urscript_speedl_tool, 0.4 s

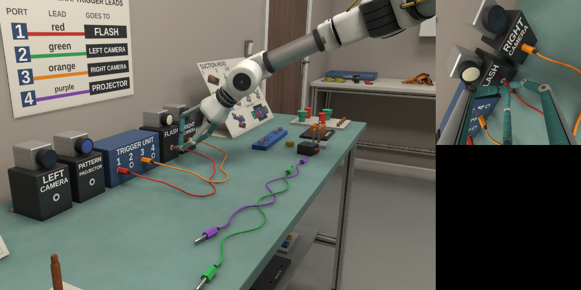R -108 321 1103, -61 72 32, 64 69 -33, 1, tips 0 -1 193, 10 3 198, -10 2 198. Base. Camera 371, 0 28 96, 100 0 0

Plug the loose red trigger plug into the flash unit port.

speedl(in_tool([0.001, 0.005, -0.003, 0.00, 0.00, 0.00]), a=5)
rq_move(235)
set_thumb([0.000, -0.010, 0.006])
set_index([0.012, 0.007, 0.007])
set_middle([-0.013, 0.008, 0.009])
set_base([0.000, 0.000, 0.000])
